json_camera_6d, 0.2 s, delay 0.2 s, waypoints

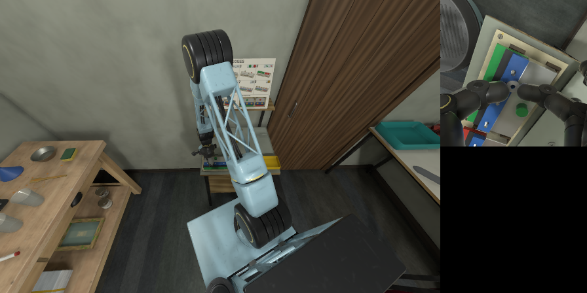R -82 104 1044, 1 65 76, -40 -69 60, 9, tips 0 -18 158, 30 95 176, 0 14 160, -30 94 176. Camera 936, 0 -63 -78
{"arm": {"position": [-0.082, 0.104, 1.044], "rotation": [-0.914, 0.316, -0.253, -0.405, -0.691, 0.599], "gripper": 0.009, "thumb": [0.000, -0.018, 0.158], "index": [0.030, 0.095, 0.176], "middle": [0.000, 0.014, 0.160], "ring": [-0.030, 0.094, 0.176]}}

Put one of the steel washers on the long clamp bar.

{"arm": {"position": [-0.090, 0.109, 1.044], "rotation": [-0.914, 0.315, -0.255, -0.405, -0.690, 0.600], "gripper": 0.000, "thumb": [0.000, -0.013, 0.155], "index": [0.030, 0.095, 0.176], "middle": [0.000, 0.005, 0.155], "ring": [-0.030, 0.095, 0.176]}}
